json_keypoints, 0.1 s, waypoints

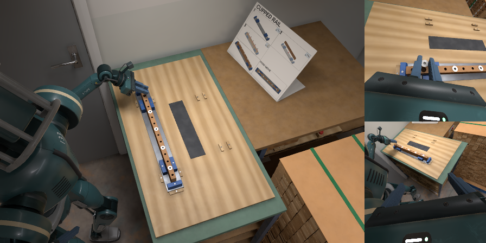R 275 -239 380, 35 71 -61, 89 -45 0, 110. L 311 519 107, 77 12 -63, 16 -99 0, 17. Base. Camera 510 -458 1248, -2 58 -82, 100 3 0
{"right": {"points": [232.0, -324.6, 452.7, 216.4, -210.4, 379.5, 332.7, -268.5, 379.5]}, "left": {"points": [219.4, 504.6, 182.7, 314.4, 500.9, 107.1, 308.6, 537.8, 107.2]}, "base": [0.0, 0.0, 0.000]}

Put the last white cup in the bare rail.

{"left": {"points": [210.5, 501.3, 175.7, 304.9, 501.3, 100.1, 300.2, 530.9, 100.2]}, "base": [0.3, -0.6, 0.000]}
